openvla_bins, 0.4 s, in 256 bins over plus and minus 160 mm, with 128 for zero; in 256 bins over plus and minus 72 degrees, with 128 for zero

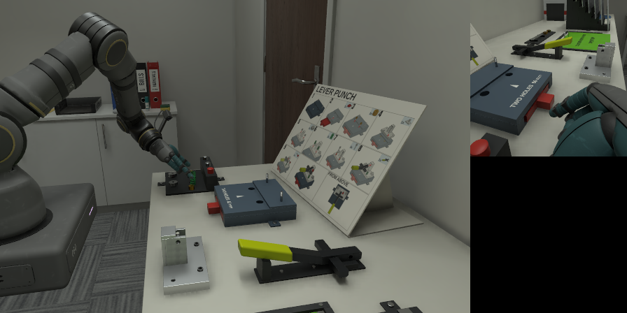R -124 35 928, 71 61 34, 19 30 -94, 59, tips 12 -11 103, 13 85 105, 5 37 63. Base. Camera 385, -1 -95 -31

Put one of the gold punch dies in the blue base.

128 128 128 128 128 128 188 128 128 128 128 128 128 128 128 128 118 175 128
